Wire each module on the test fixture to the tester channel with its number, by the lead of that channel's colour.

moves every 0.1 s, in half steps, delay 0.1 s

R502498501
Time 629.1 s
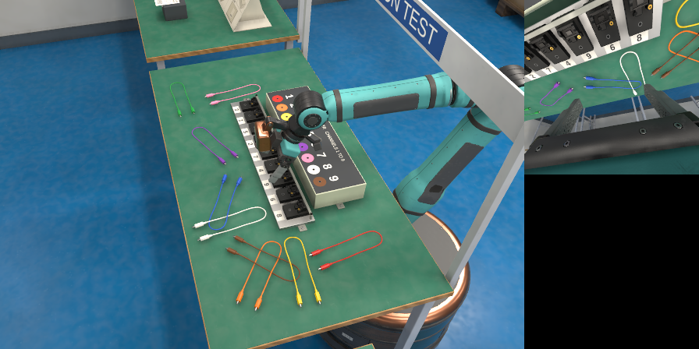C547 R502754496452588496516504401110

R501498498
hold
R499498497 B499499500
R498498496 B498498500
R496498495 B497498500
R495498492 B497497500
R493500491 B496497500
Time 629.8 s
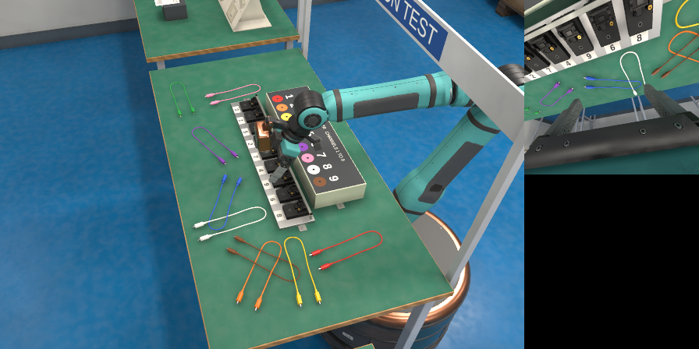C547 R503754496452588496516504401110

R492500490 B496497500
R493498489 B495496500
R489498487 B495495500
R489498487 B494495500
R489498484 B494495500
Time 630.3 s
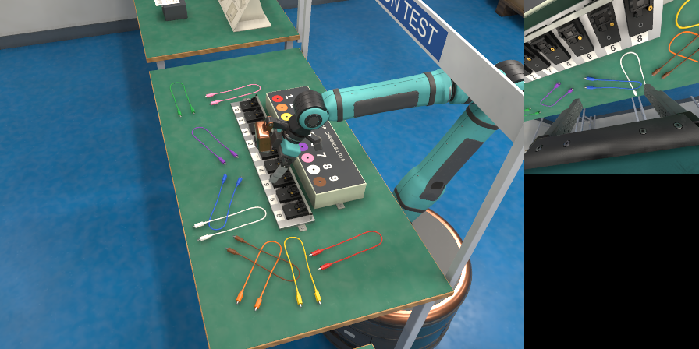C547 R503754496452588496516505401110

R487498483 B493494500
R486498480 B493494500
R484498479 B492494500
R483498478 B492493500
R483498478 B491492500
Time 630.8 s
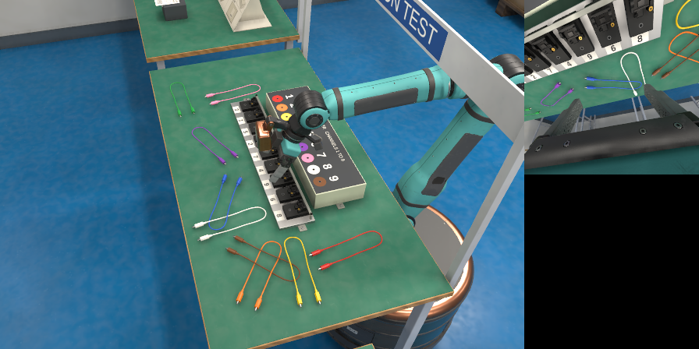C547 R503754496452588496516504401110

R481498477 B491492500
R480498474 B491492500
R480498472 B490492500
R480498472 B489491500
R480498472 B489491500
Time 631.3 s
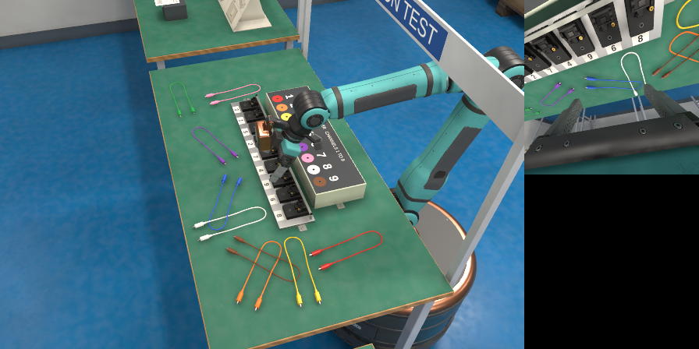C547 R503755497452588496516505401110

R479498473 B489490500
R476498470 B489490500
R476498470 B488490500
R475498467 B488490500
R475496467 B488490500
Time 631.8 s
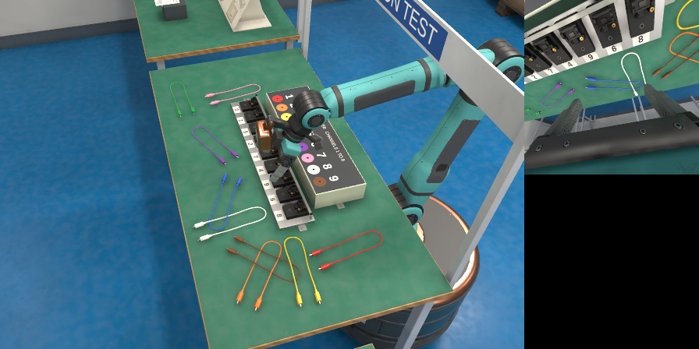C547 R503755497452588496516505401110

R474498466 B488490500
R474498466 B487489499
R474498466 B487489499
R474496466 B487489500
R472498465 B487489500
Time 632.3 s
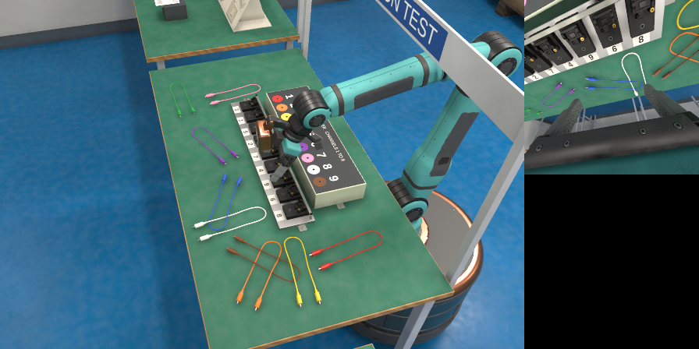C547 R503754497452588496516505401110

R472498465 B487489500
R472498465 B487488500
R471498462 B486488500
R472498465 B486489500
R473498463 B486489500
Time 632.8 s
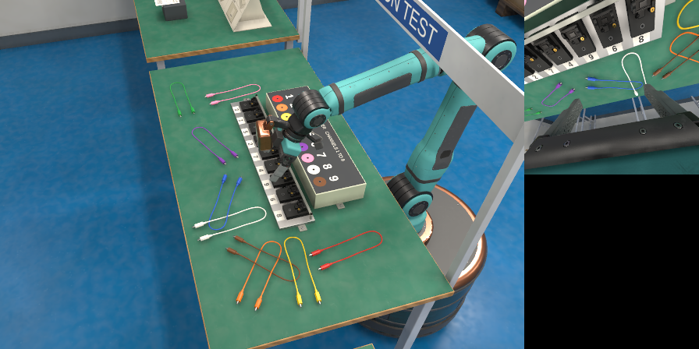C547 R503754498452588496516505401110

R471498462 B487489500
R472498465 B487488500
R470498464 B487488500
R472498465 B487489500
R472496465 B487489500
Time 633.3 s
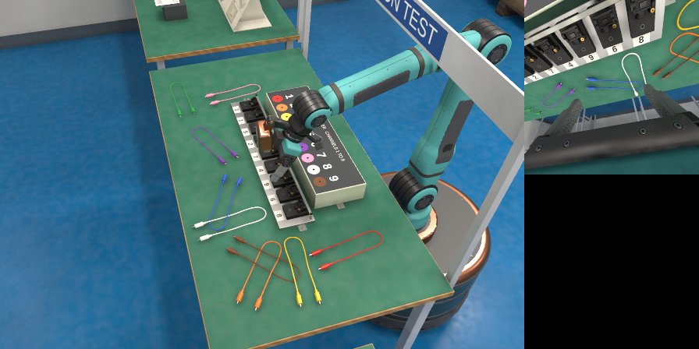C547 R503755497452588496516505401110

R472498465 B487489500
R473498468 B487489500
R474498466 B487490500
R475498467 B488490500
R475498467 B488490500
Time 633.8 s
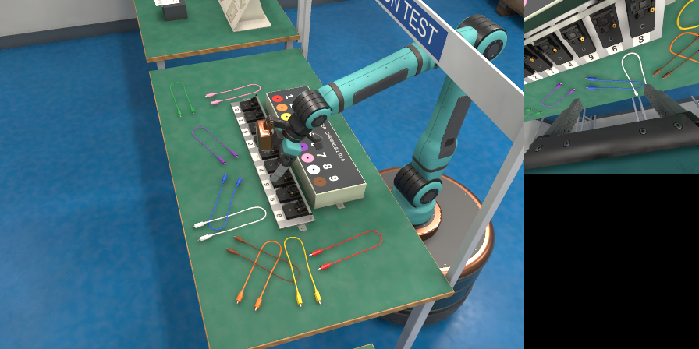C547 R503755497452588496516505401110

R474498469 B488490500
R476498470 B488490500
R478498471 B489490500
R478498471 B490491500
R477498472 B490491500
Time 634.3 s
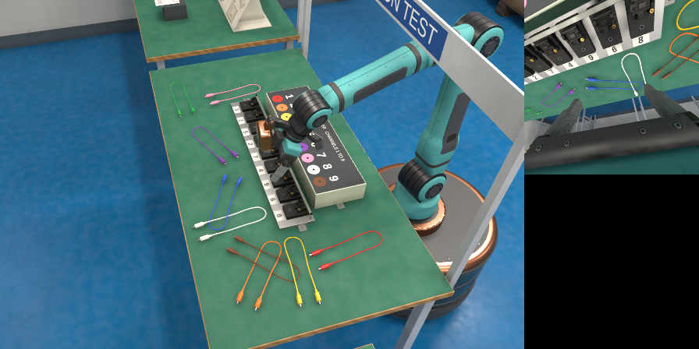C547 R504755497452588496516505401110

R479498473 B490491500
R479496476 B490492500
R479496476 B491492500
R482498475 B491493500
R483498478 B491493500
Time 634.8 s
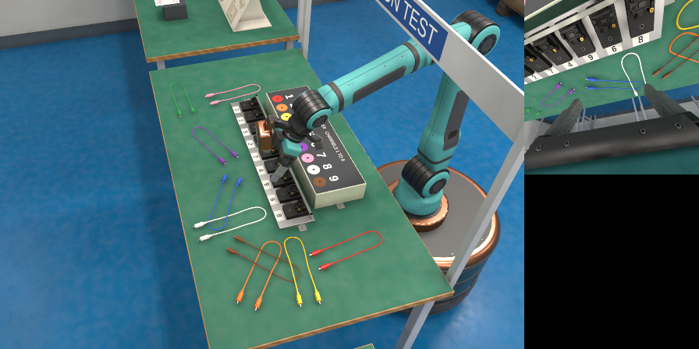C547 R503754497452588496516505401110

R484498479 B492493500
R484496479 B493493500
R485498482 B493494500
R487496483 B494495500
R489496484 B494495500
